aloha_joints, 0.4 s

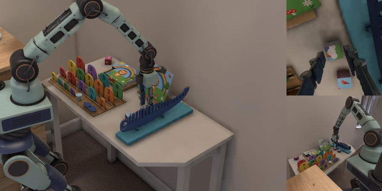R joints 9 45 3 96 -3 39 -13, 551 -64 61, 0 0 -100, 14 -99 0, 44. Torso joints 336. Base. Camera -292 -1671 1312, 38 74 -55, 89 -45 1
[0.159, 0.786, 0.048, 1.675, -0.047, 0.686, -0.226, 0.32, 0.336, 0.000, 0.000, 0.000]

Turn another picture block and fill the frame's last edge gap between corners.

[0.157, 0.800, 0.045, 1.675, -0.045, 0.671, -0.220, 0.32, 0.336, 0.000, 0.000, 0.000]
